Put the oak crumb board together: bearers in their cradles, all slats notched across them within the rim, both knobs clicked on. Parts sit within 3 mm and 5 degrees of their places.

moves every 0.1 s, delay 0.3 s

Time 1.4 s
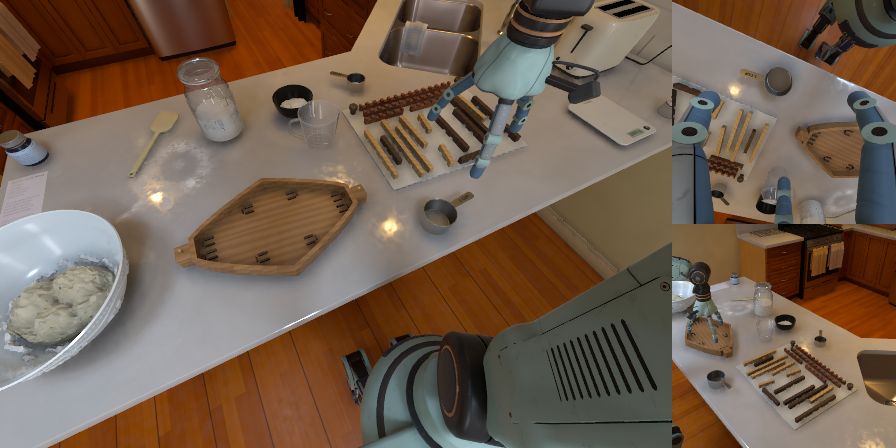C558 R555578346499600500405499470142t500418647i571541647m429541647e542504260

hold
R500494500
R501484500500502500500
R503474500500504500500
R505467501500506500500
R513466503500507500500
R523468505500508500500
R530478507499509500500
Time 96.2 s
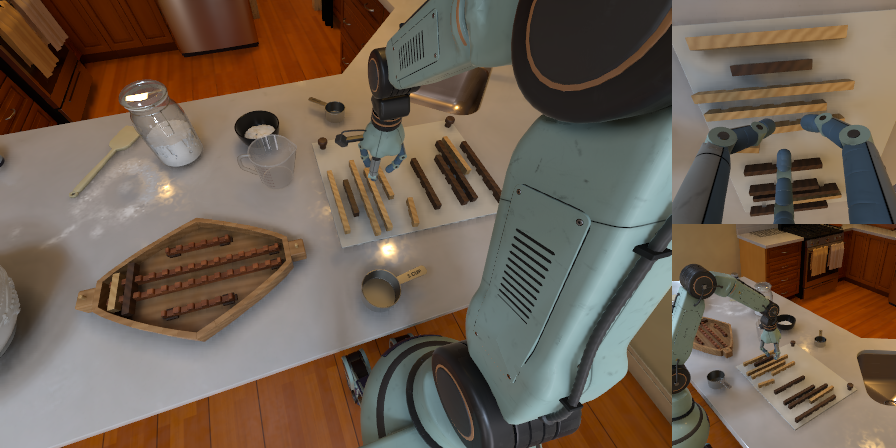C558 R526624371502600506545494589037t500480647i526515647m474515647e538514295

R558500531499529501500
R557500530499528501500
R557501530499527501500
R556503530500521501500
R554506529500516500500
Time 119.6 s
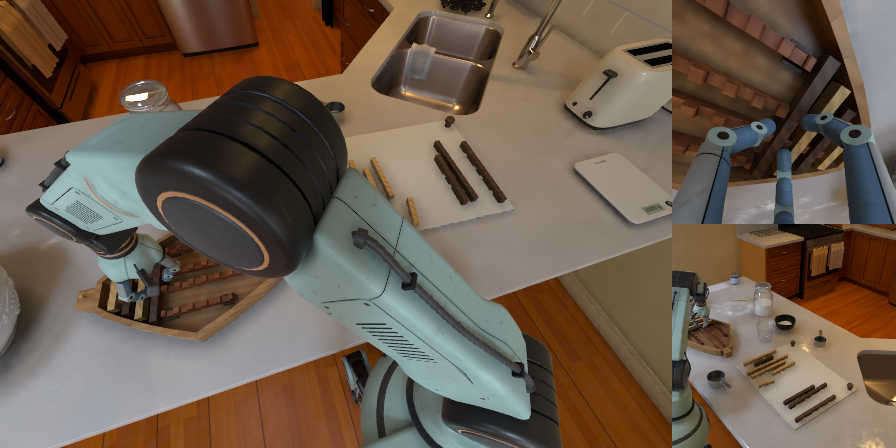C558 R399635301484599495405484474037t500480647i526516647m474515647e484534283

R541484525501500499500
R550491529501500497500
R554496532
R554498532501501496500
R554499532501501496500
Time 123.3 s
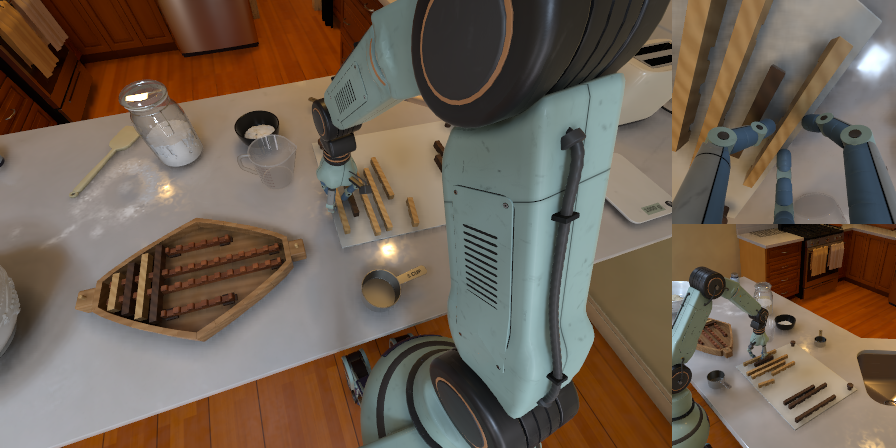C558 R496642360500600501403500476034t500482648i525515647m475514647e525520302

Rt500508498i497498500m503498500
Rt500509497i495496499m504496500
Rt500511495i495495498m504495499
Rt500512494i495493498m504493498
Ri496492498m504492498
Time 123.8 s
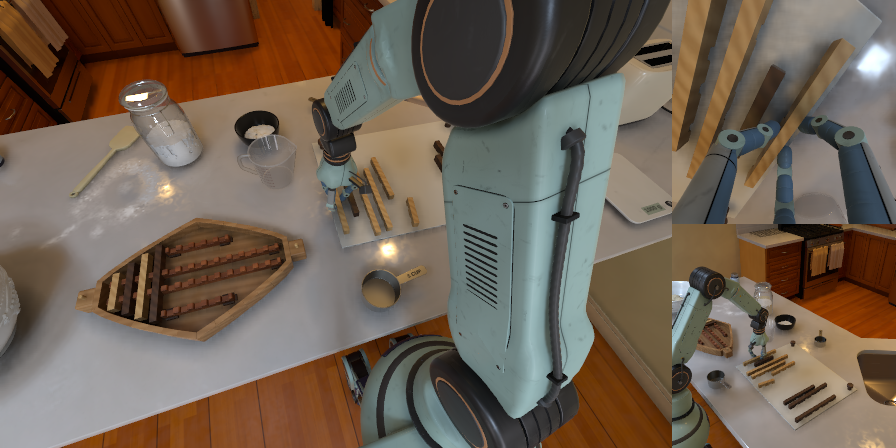C558 R496642360500600501403500476026t500487648i521514648m479514647e525520302

Rt500512493i496491497
Rm503491497
R500498500
R500488500
R499477499
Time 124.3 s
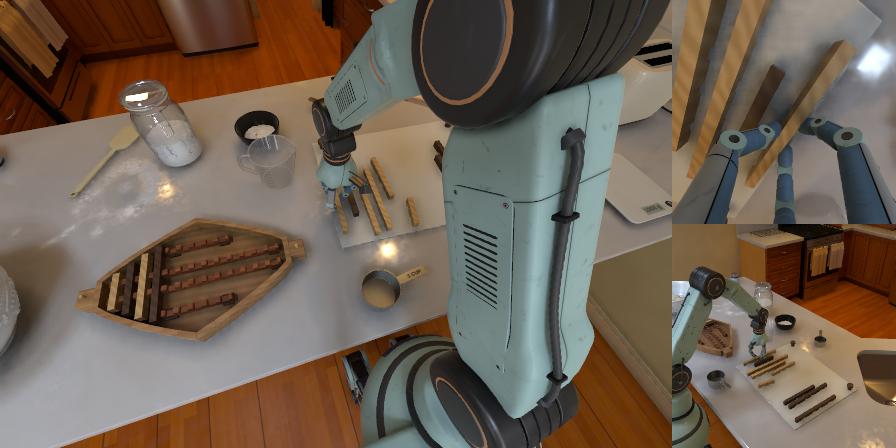C558 R496642360500600501403500476024t500489647i520514647m480514648e525520302

R495468493
R488465484
R475472471499500502500
R465483459499500503500
R461492453499499504500
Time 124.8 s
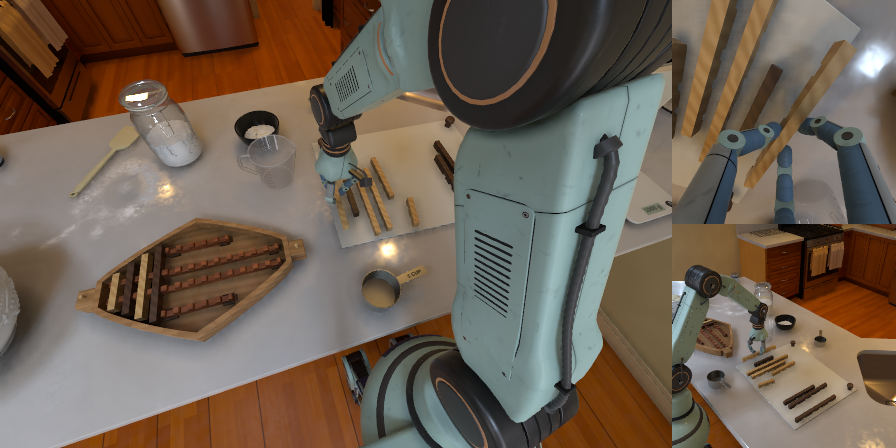C558 R494631357500600501403500476024t500488647i520513647m479513647e528515294

R459497452498499504500
R457499454498499504500
R454500456498500505500
R451500460498500505500
R447501464498499505500
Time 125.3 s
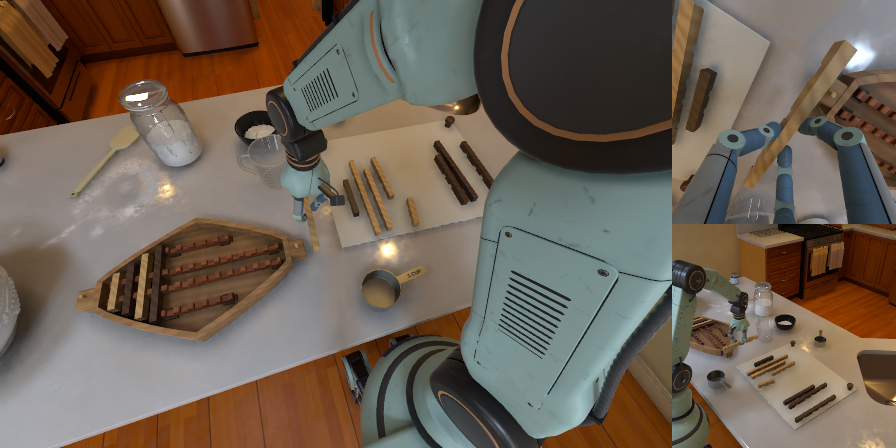C558 R475624334494600499403494475024t500488647i520513647m479513647e527511283

R444501470498499505500
R441501474498499505500
R439501478499499505500
R438501482499500505500
R439502484498500505500
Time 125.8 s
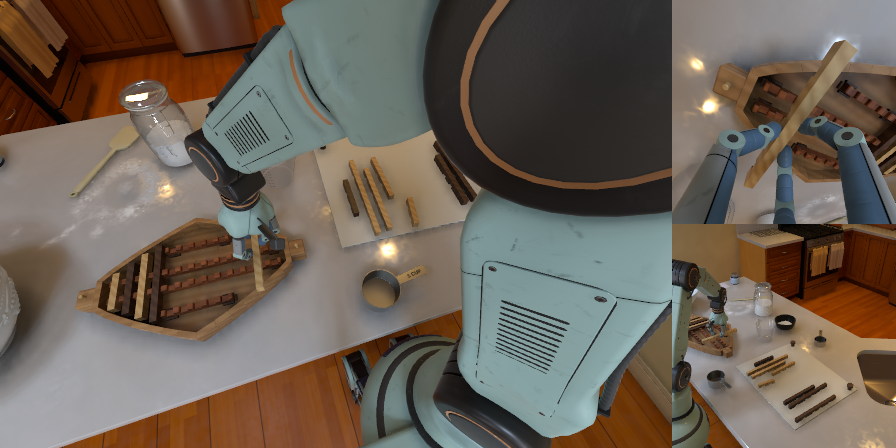C558 R447624314487599497404487474024t500488647i520513647m479513647e516513281

R441504486498500505500
R449508488
R460513490500499503500
R476517495
R490518499
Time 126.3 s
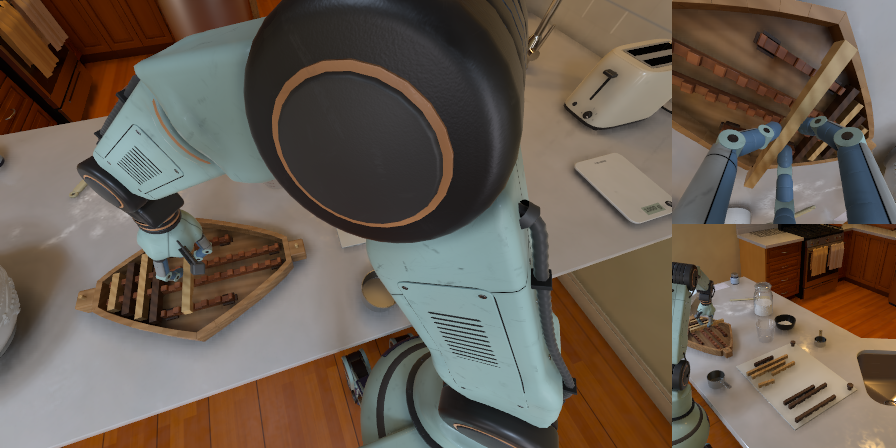C558 R415625305480598495406480474024t500488647i520513647m479513647e498523283

R498512500
hold
hold
hold
R500501501
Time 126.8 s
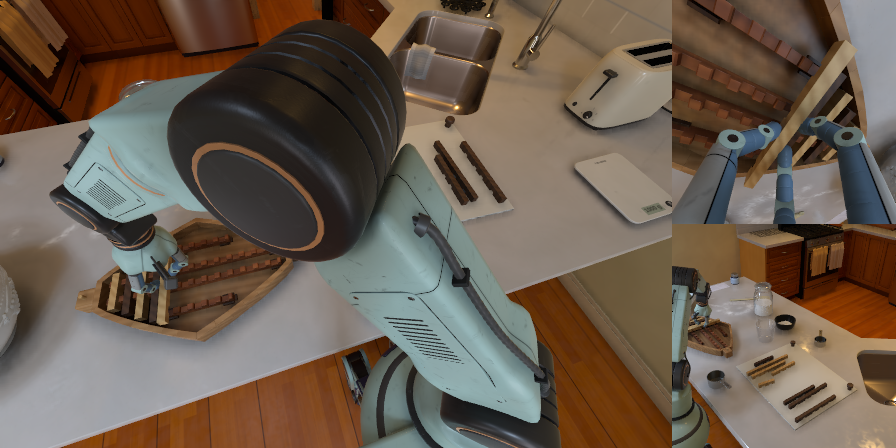C558 R406633302479598495406478473024t500488647i520513647m479513647e492528283

R499503501500500501500
R499505501499500502500
R500506501
R500506500
R500506499
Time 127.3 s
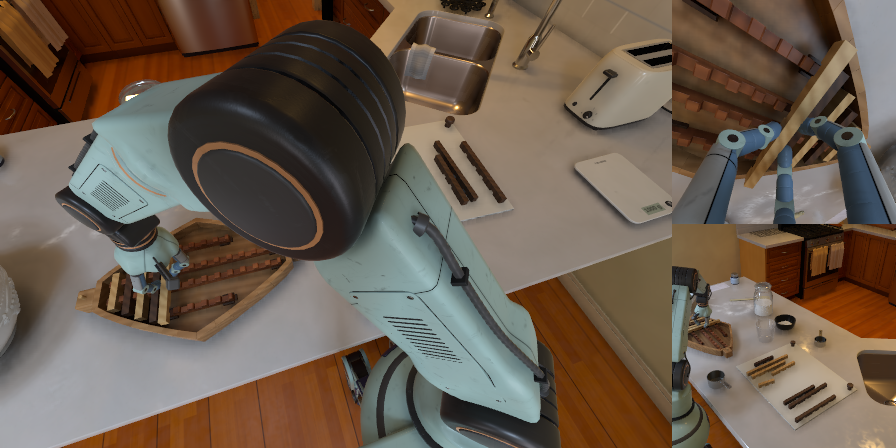C558 R406634303477597494407476473024t500488647i520513647m479513647e492528284

R500505499
R500505500
R500504500
R500503500
hold
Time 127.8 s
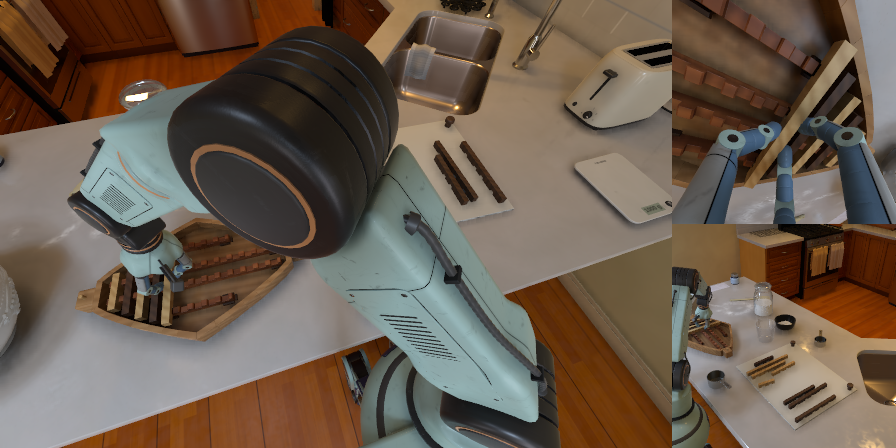C558 R406637303477597494407476474024t500488647i520513647m479513647e491529284

R500501500
Ri498494499
hold
Rm503493498
Ri497494498
Rt500496499i503502500m496502500
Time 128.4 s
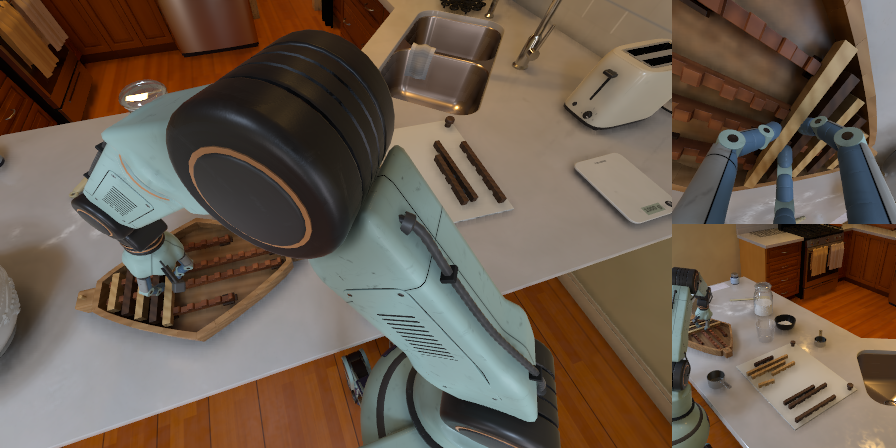C558 R406638303477597494407476474024t500488647i520514647m479513647e490529284

Ri503502499
Rt500496499
Rt500496499i504501500m496502500
Rt500495501i504502501m498501500
Rt500497501i503501501m499500500
Ri504502501m501499500
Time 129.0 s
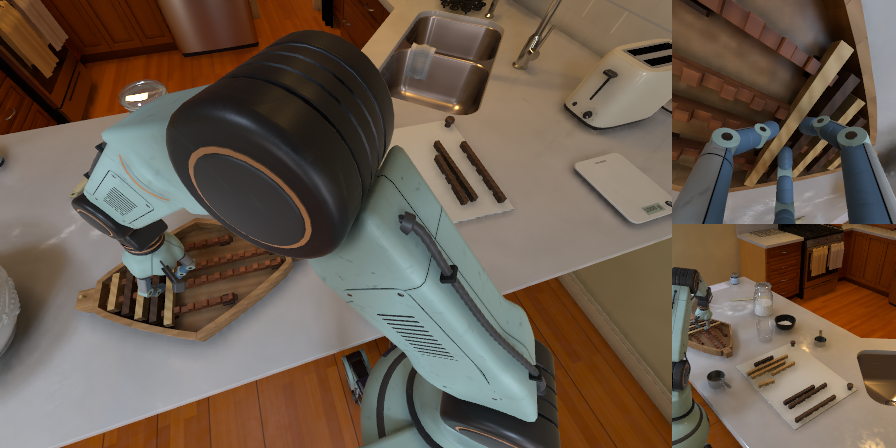C558 R406638303477597494407476474031t500484646i522515646m476515647e490529284

Ri503501501
Ri502501501
Ri500500501
Ri498500501m501499500
Ri497500500m502499500
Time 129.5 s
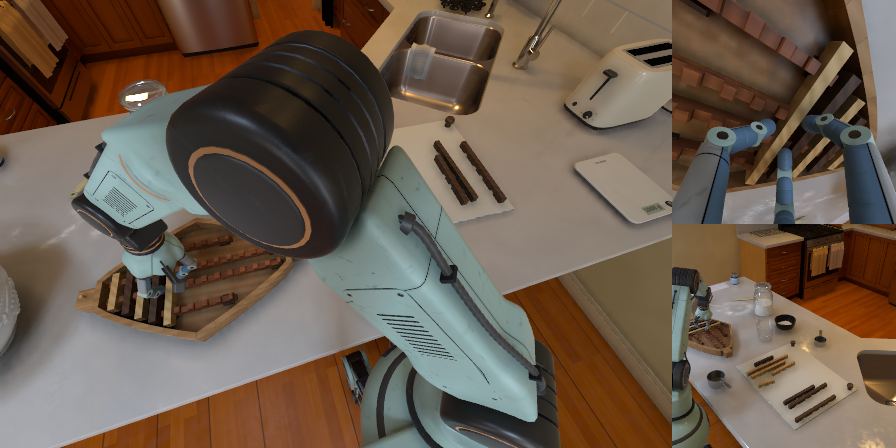C558 R406638303477597494407476474037t500481647i526516647m475515647e490529284

Ri496501499
Ri496501499m503499501
R500492500i496501498m502499501
R500480501i498501498
R510474505500501500500i501499499m499500499
R526475511500503500500i504499500m497501499
R541481517500508499500i504498501
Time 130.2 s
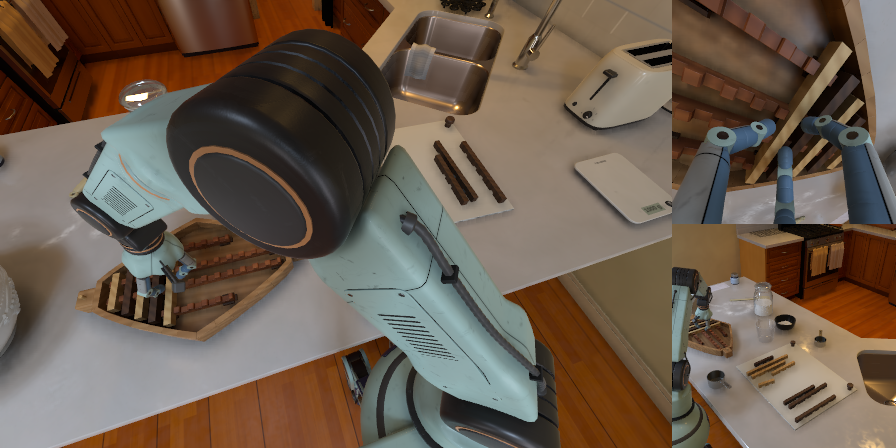C558 R406635302477597494407476473033t500481647i522517647m478514648e492528284

R552488522500513498500m497501499
R558494524500520498500
R559497524500526498500
R558499524500530497500m499500500
R558500524500531497500
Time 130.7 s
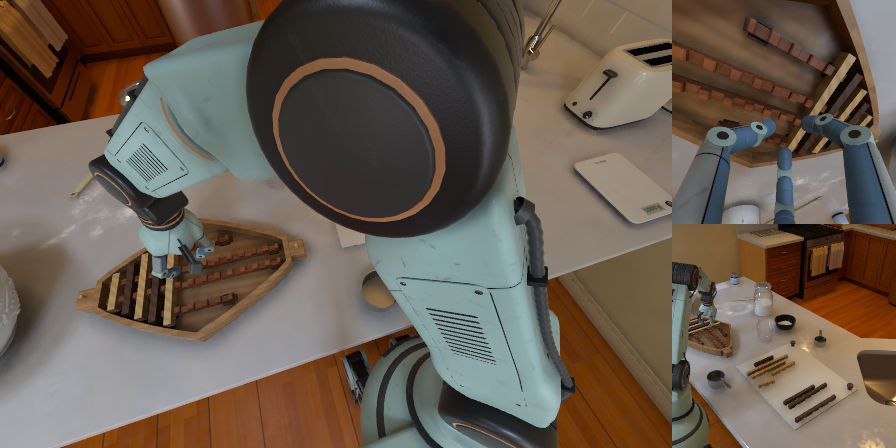C558 R425625311477597497404477488036t500481647i526515647m475515647e510517283

R558500525500532497500
R559500525499532497500
R558501525499532497500
R558501525499532497500
R558500525498532497500
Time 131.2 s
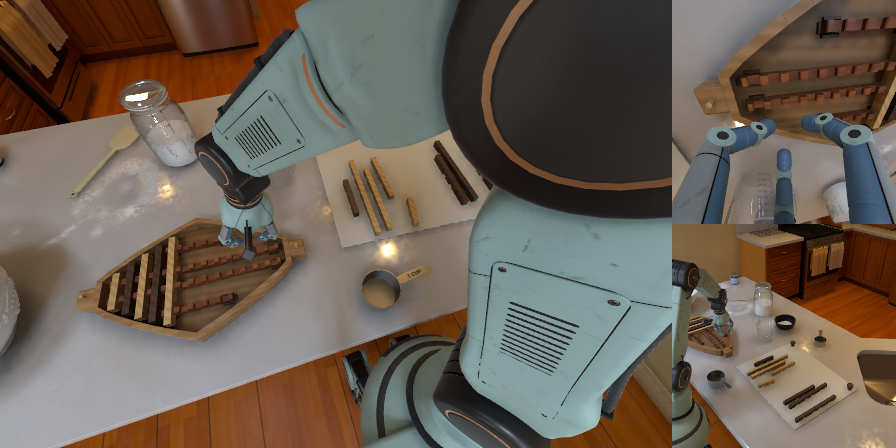C558 R457624325482598508412480542036t500481647i526515647m474515647e527510279

R558500525498532497500
R558500525498532497500
R559500526498532498500
R559500526498532498500
R559500526498533498500
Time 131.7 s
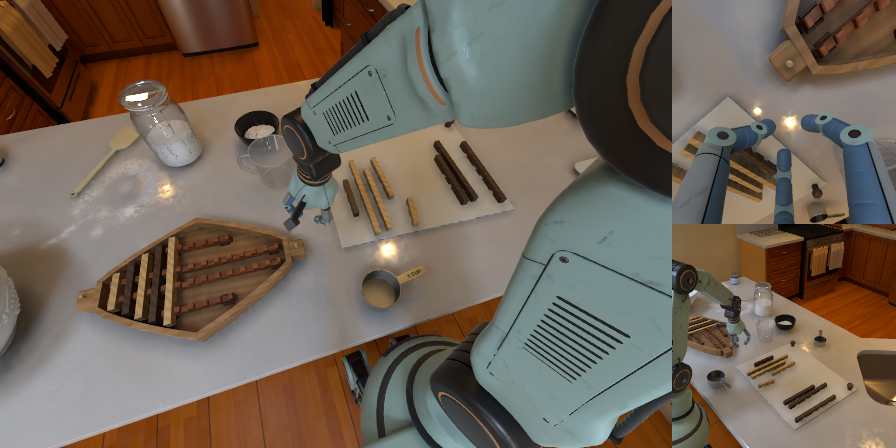C558 R489625339492599512450485585036t500481647i526515647m474515647e535508277

R558500526498533499500
R559500526498532499500
R559500526498532499500
R560500527498533499500
R559500527498532500500
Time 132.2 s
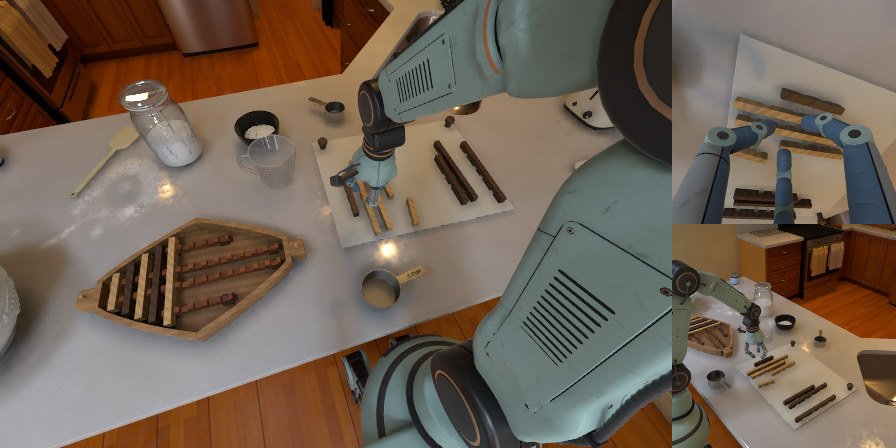C558 R520624353499600510507491599036t500481647i526515647m474515647e539508282

R559500526498532500500
R559500526499532500500
R560501526499532501500
R560501526499531501500
R561501527499531501500
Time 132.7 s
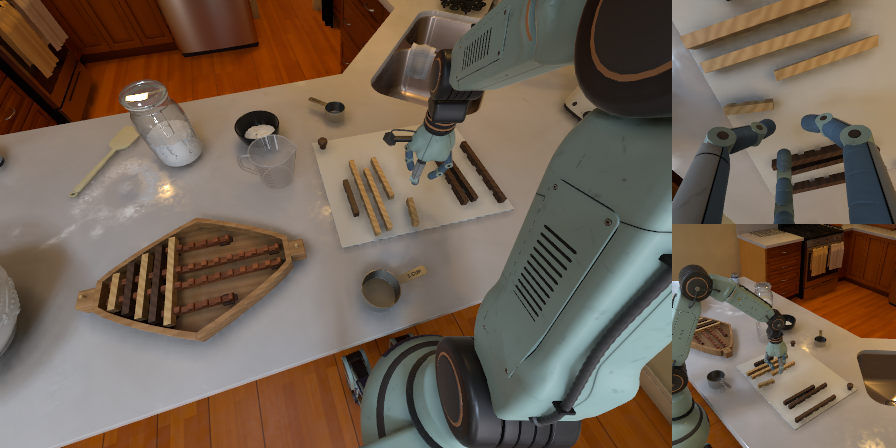C558 R552624367502600504562496578036t500481647i526515647m474515647e546513294

R558503526499527501500
R557505525500521500500
R551509522500514500500
R541513518500508500500
R527516512
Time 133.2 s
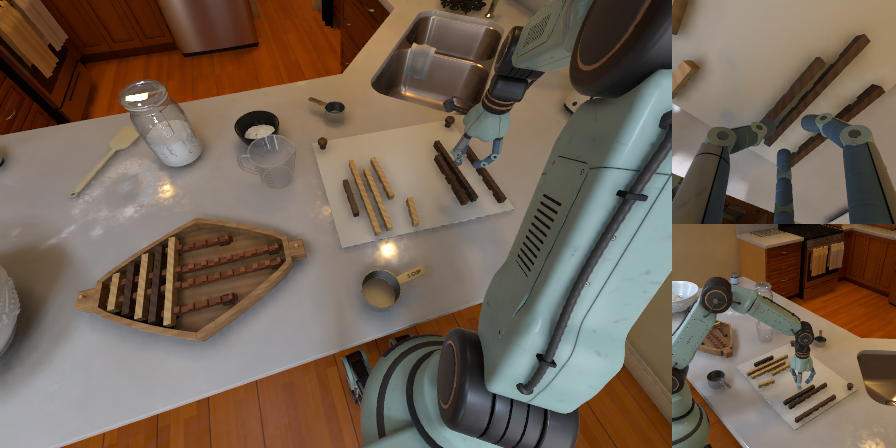C558 R584625382500600500594500535036t500481647i526515647m474515647e560524310

R513519505501501499500
R504514501
hold
R500501500
hold
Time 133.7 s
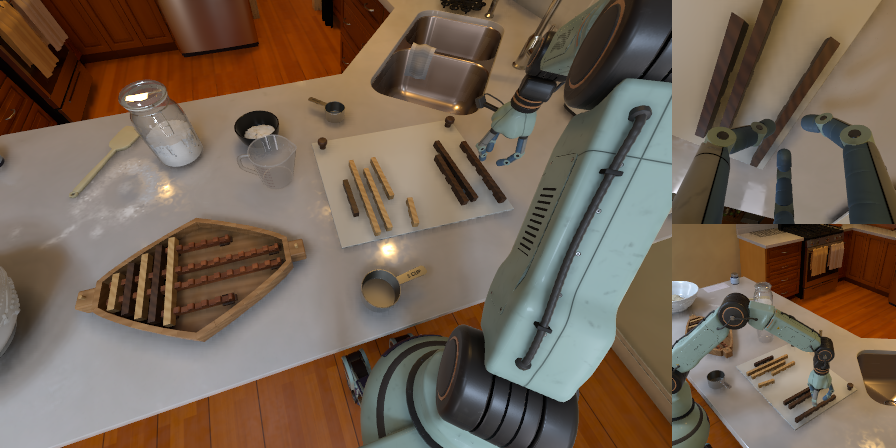C558 R600633388500600500597500524036t500481647i526515647m474515647e567532317

hold
R500505500
R501510500
R501514500
R501516500
R500514500
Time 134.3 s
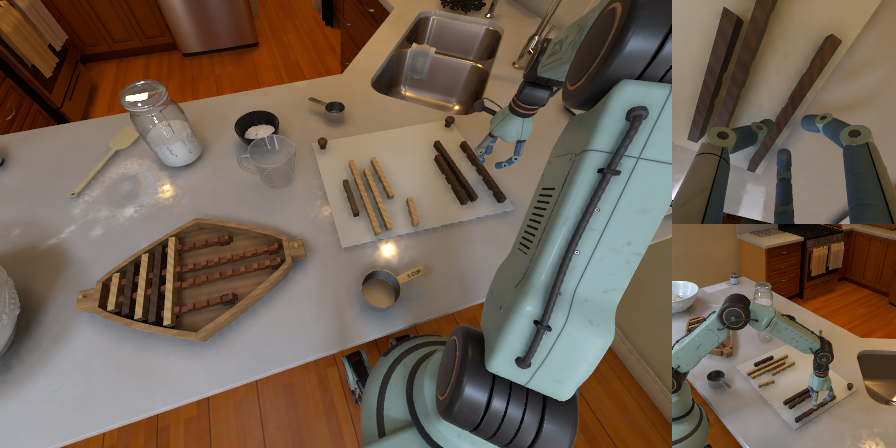C558 R600635388500600500597500524036t500481647i526515647m474515647e568532318

R500511500
R500507499
hold
R500500500
hold
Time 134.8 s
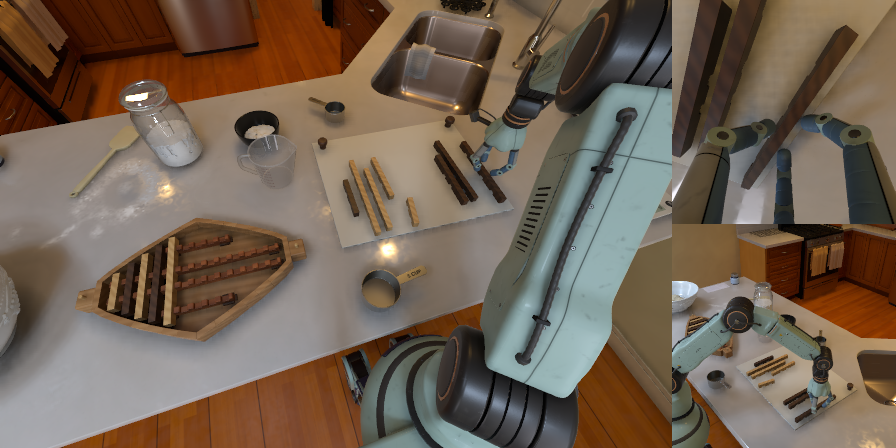C558 R600642388500600500597500524036t500481647i526515647m474515647e569535320

Rt500504500i497498500m503498500
Rt500504501
Ri496498500m504498500
Rt500504500i496498500m504498500
Rt500506499i497498500m503498500
hold
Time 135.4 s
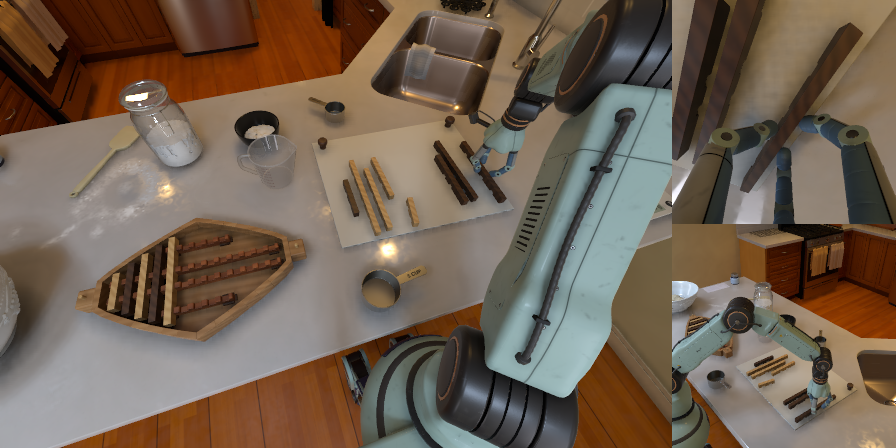C558 R600642388500600501597500524030t500484648i523513647m477513647e569535320

Rt500506499i497497499m504497499
Rt500506499i496495499m504496500
Rt500507498m503495499
Rt500509496i496494498m503493499
Rt500511495i496493498m503492498
Rt500512494i496492498
hold
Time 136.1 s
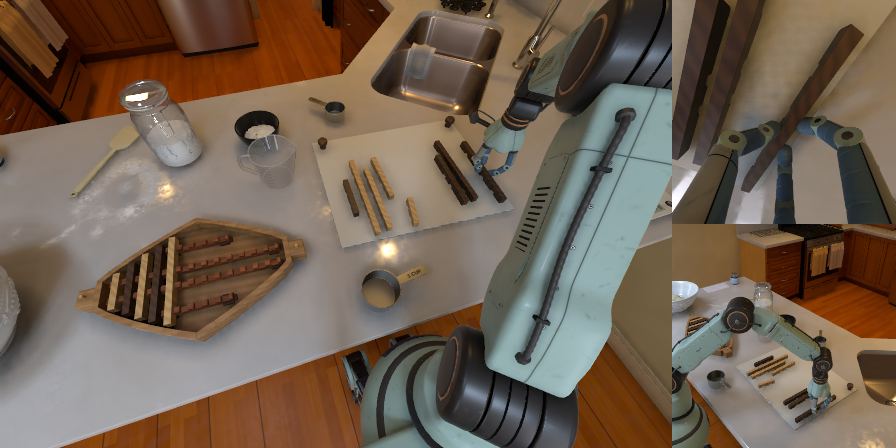C558 R600642388500600501597500524024t500488648i520513647m480513647e569535320

hold
R500492500i499498499m500498499
R500480500
R494470497500499500500
R484466493500498500500t500507497m501496499
R468471486500493500500t500505498
R452481480500488499500t500504498
R444489476500481499500
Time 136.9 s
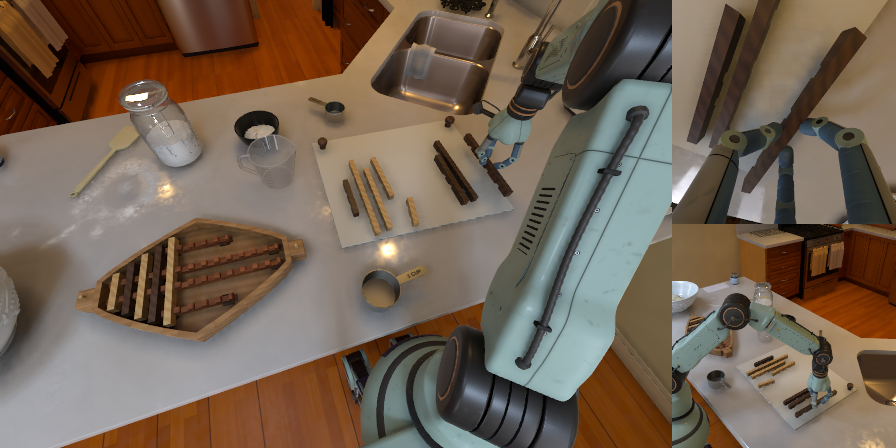C558 R597631387500600501597499526025t500490647i520515648m479515647e565529315

R442494474500475499500
R442497474500470499500
R442499475500469499500
R443500475500468499500
R442500475501468499500
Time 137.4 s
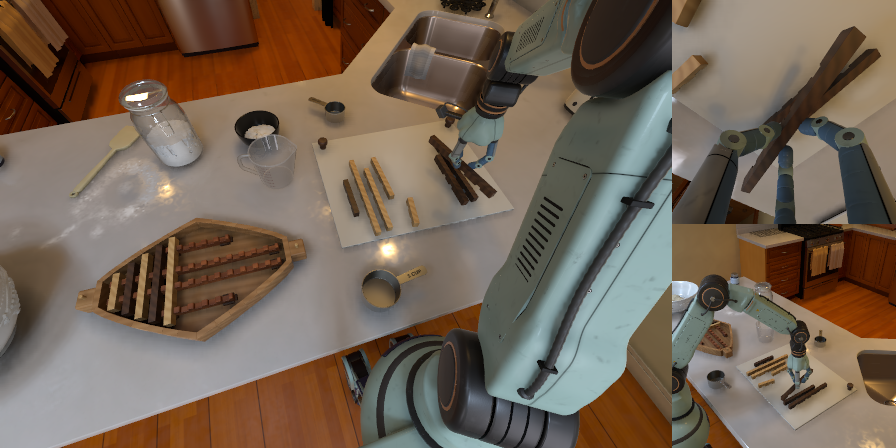C558 R569625374502600503580496560025t500488648i520515647m479514647e551516300

R442500475501468500500
R443500475501468500500
R443500475501468500500
R443500475501468501500
R443500475501468501500
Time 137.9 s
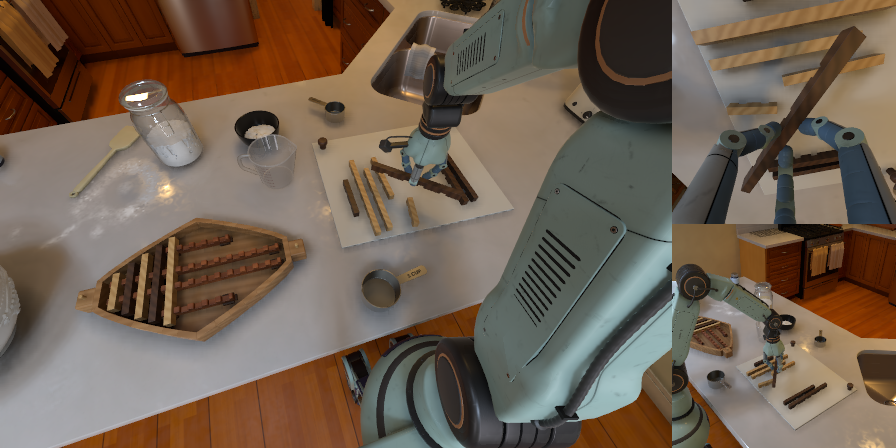C558 R538625360503600507532493595025t500488648i520515647m480514647e541510286

R443500475501468501500
R443500476501468502500
R442500476501468502500
R443501476501468502500
R443501476501468502500
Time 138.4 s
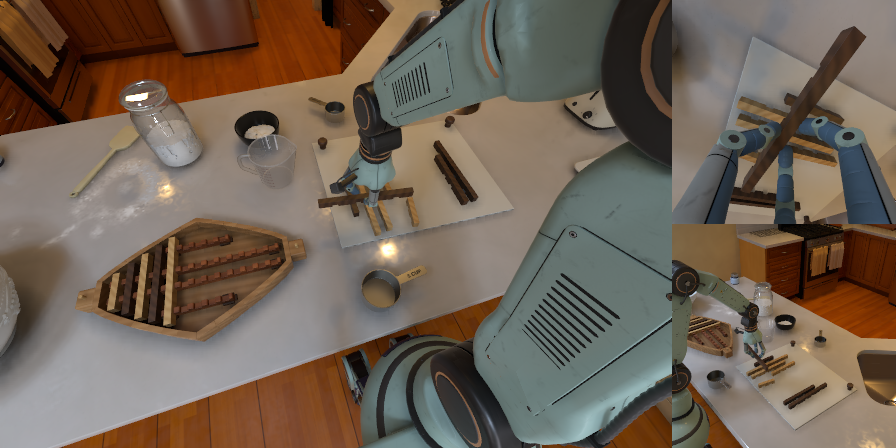C558 R507624346497599510472490595025t500488648i520515647m480514647e538508278

R443500476501468502500
R442500476501467502500
R442500476501468503500
R442500476500468503500
R442500476500468503500
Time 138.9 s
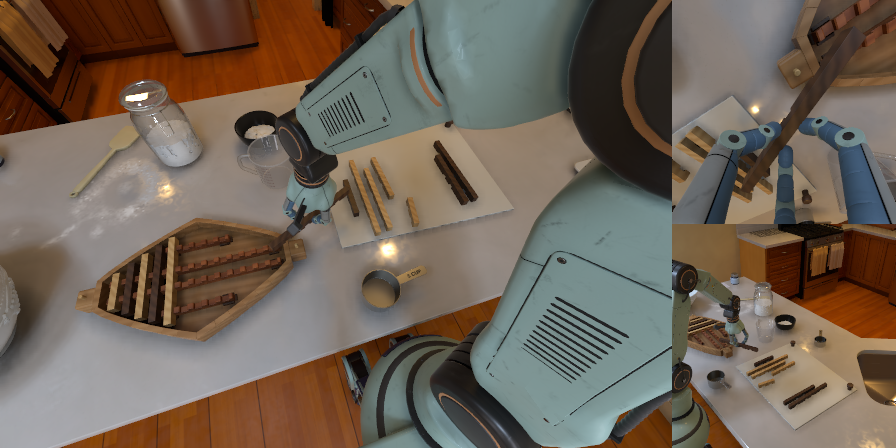C558 R476625332490599509423486562025t500488648i520515647m479514647e531508278

R442500477500468503500
R441500477500468503500
R441501476499469502500
R442502476499474502500
R442504477499479502500
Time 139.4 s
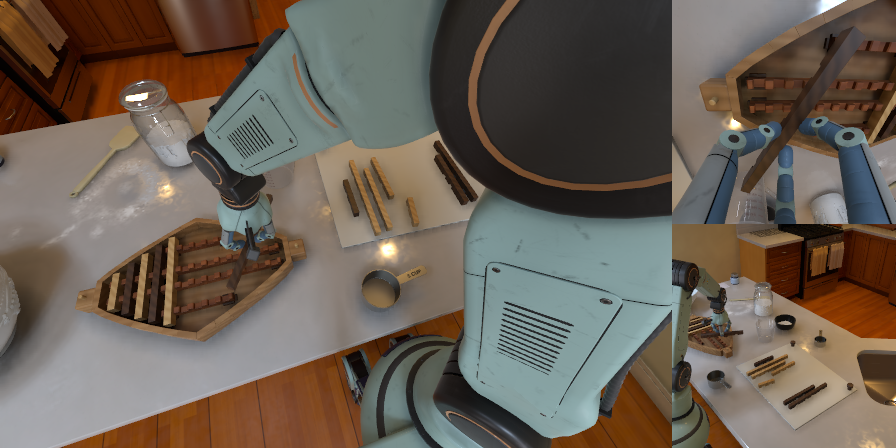C558 R444624318483598502402483508025t500488648i520515647m479514647e518513281

R448506479499486502500
R456509482499492502500
R472514489
R487518495500499501500
R496514499
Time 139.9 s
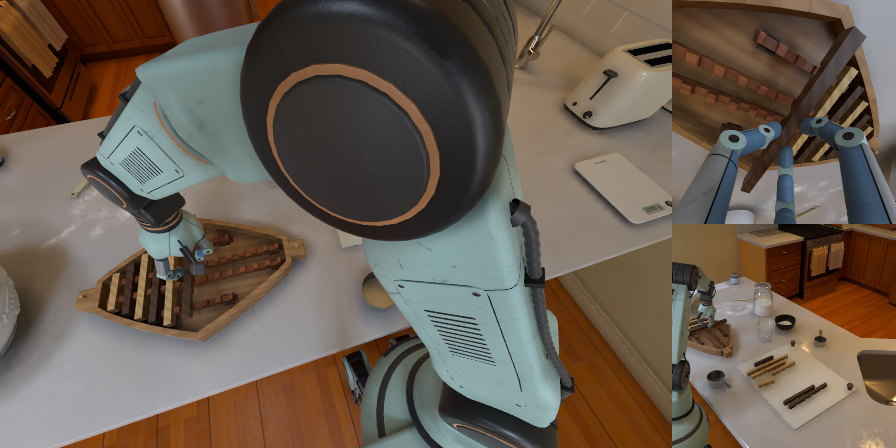C558 R415628304481598494405481474025t500488648i520515647m479514647e500522283

hold
hold
hold
R500501501500500501500
R500503502500500502500
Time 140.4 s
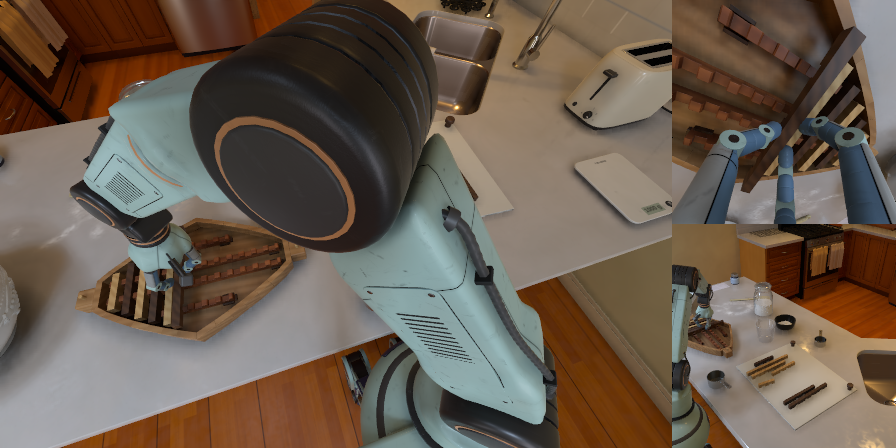C558 R413632304481598494406480474025t500488648i520515647m479514647e496525284

R501504502499500503500
R501505502
R501506501500500502500
R500506500500500501500
R500505500
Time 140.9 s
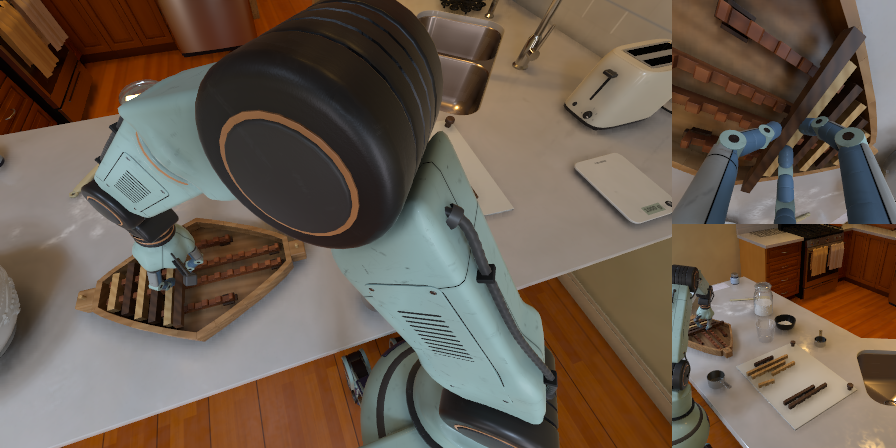C558 R413634304478597493406477474025t500488648i520515647m479514647e496525284

R499505500
R499504500
R500503500
R500502500
R500502500
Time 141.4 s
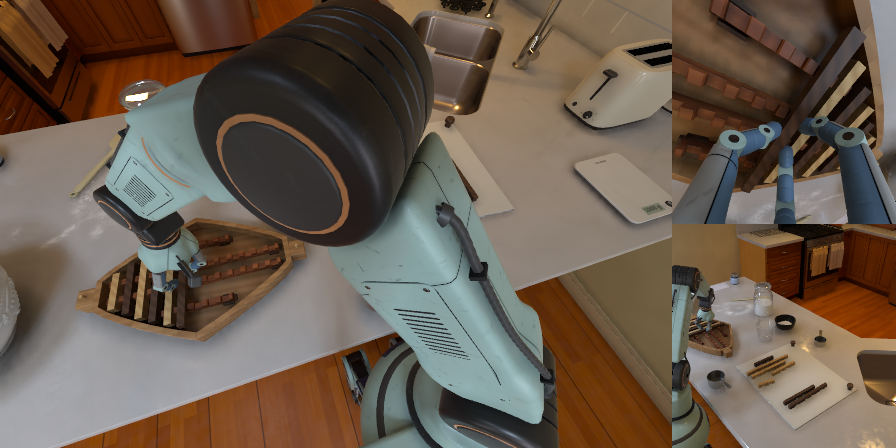C558 R413637304477597493407476474025t500488648i520515647m479514647e495526285

hold
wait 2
Rt500496499i504502500m496502500
hold
Rt500496499i503502499m497502499
Rt500496499i503502500m497502500
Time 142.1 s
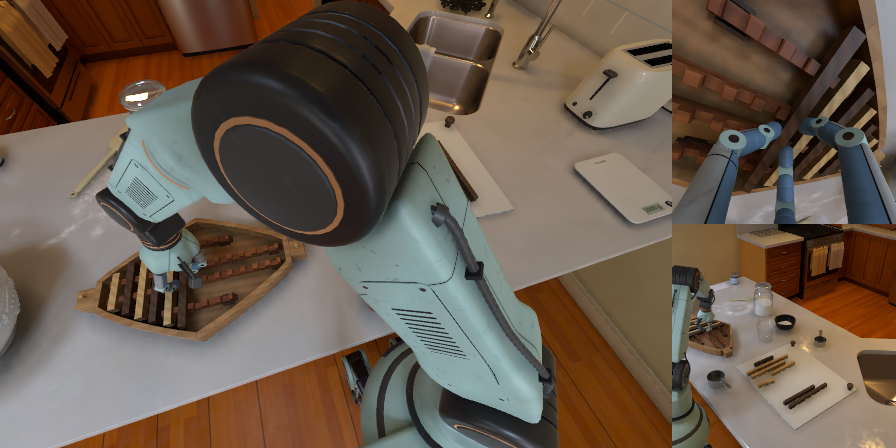C558 R413638304477597493407476474025t500488648i520515647m479514647e495526285

Rt500494500i501500500m499500500
Rt500495501i500500501m500500501
Rt500497501
hold
Rm501499500
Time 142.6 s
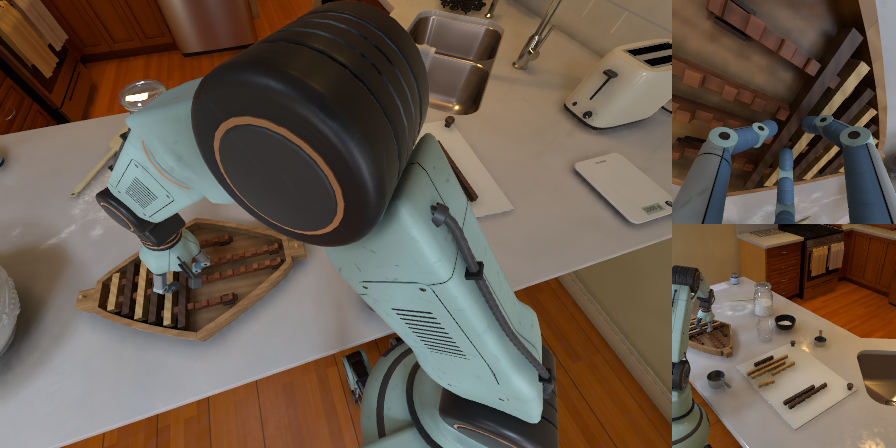C558 R413638304477597493407476474036t500481646i524517647m475517647e495526285

Ri500499499
Rm501499499
Rm500499499
R500498500
R500489500m499500500
R502479501t500501500
R512475507500500499500i501500500m498500500
R523477515500500498500i502500500
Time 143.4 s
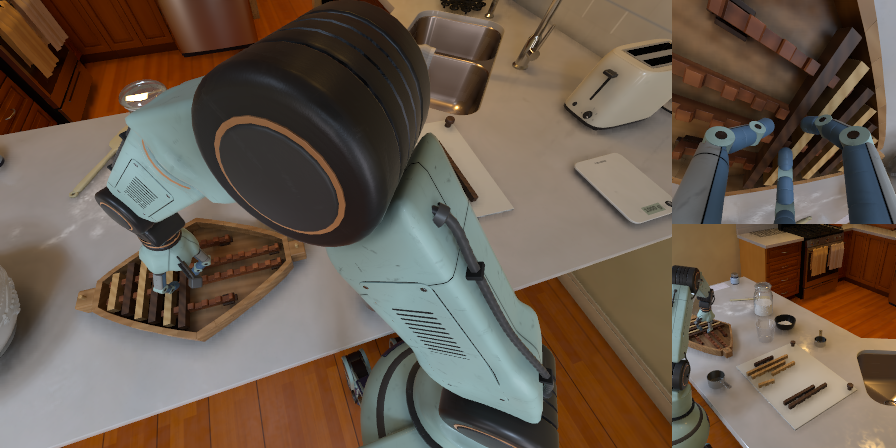C558 R413634304477597493407476474036t500479647i524516647m476515647e496525285

R536483523501500496500t500501500
R545489528502501494500i501499500
R549495531502501494500m499500500
R551498532502501493500
R552499532502501493500
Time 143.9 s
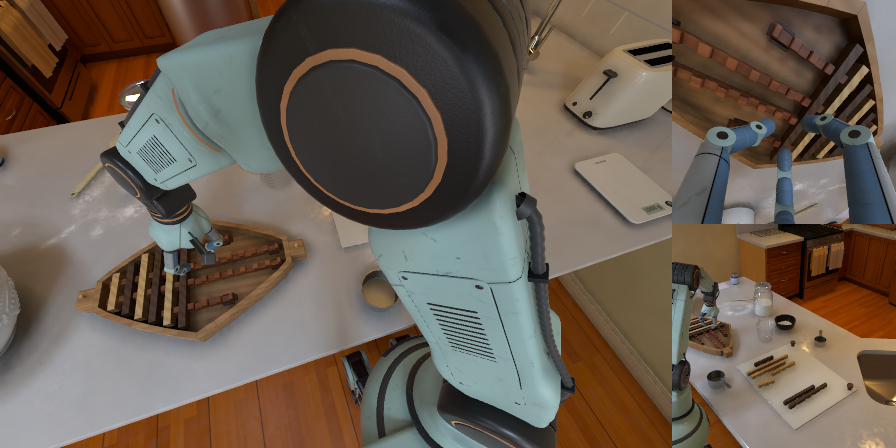C558 R428625314482598495405481474037t500480647i526516647m475515647e507519285

R550500531502500493500
R549500531502500492500
R547500530502501493500
R541500526501501494500
R534500522501501495500
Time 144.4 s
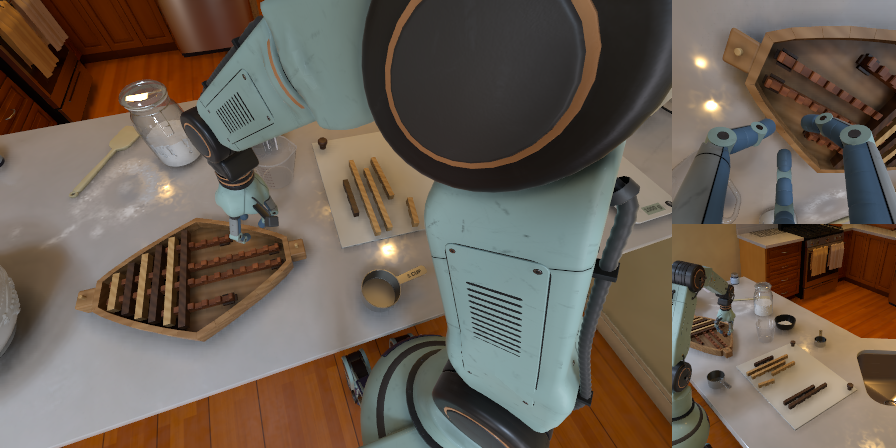C558 R455624331493600498404493474037t500481647i526515647m474515647e518515287

R525500516
R518501511
R510501506
hold
R500500500
